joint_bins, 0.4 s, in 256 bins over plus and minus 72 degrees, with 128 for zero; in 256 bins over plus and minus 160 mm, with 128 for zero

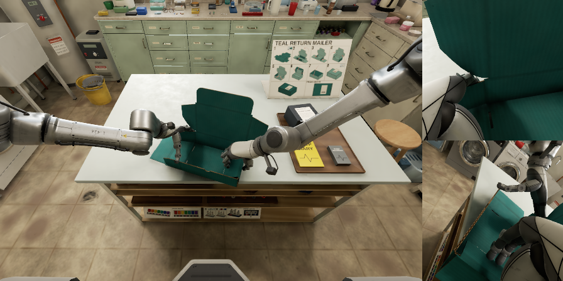R joints 93 49 -136 111 -42 -11 125, 500 -99 853, 8 -2 -100, 33 94 1, 47, tips 14 21 134, 25 83 135, 7 86 135, -11 81 131. L joints 66 55 -97 110 47 -28 91, 587 94 848, -32 -44 -84, -95 22 24, 104, tips 6 40 114, 25 -141 112, 7 -143 113, -11 -143 109. Torso joints 758. Base. Head 0 50. Camera 130 0 1452, 64 0 -77, 0 -100 0

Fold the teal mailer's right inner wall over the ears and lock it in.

136 117 117 127 138 127 129 86 128 132 128 128 125 128 128 125 127 128 125 128 128 128 128 128 128 128 128 254 128 128 128 128 127 128 128 128 128 128 128 128 128 128 128 128 128 128
